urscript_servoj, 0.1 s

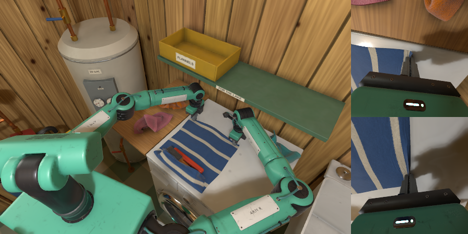R joints 82 46 -87 83 -96 86 -37, 672 -322 13, 0 -1 -100, 96 -28 0, 2. L joints 90 -8 -107 36 104 -80 -63, 746 -66 13, 0 0 -100, 96 -28 0, 2. Torso joints 578. Base. Camera 11 -306 899, 59 29 -75, 41 -91 -3
servoj([1.4345, 0.8025, -1.5242, 1.4429, -1.6681, 1.5087, -0.6465]) # right
rq_move(250) # right
servoj([1.5744, -0.1475, -1.8737, 0.6322, 1.8181, -1.3902, -1.1001]) # left
rq_move(250) # left
set_torso([0.578])
set_base([0.000, 0.000, 0.0000])

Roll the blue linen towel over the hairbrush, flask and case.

servoj([1.4356, 0.8014, -1.5246, 1.4407, -1.6671, 1.5124, -0.6475]) # right
rq_move(255) # right
servoj([1.5694, -0.1486, -1.8749, 0.6298, 1.8175, -1.3872, -1.1020]) # left
rq_move(255) # left
set_base([0.000, 0.000, 0.0005])
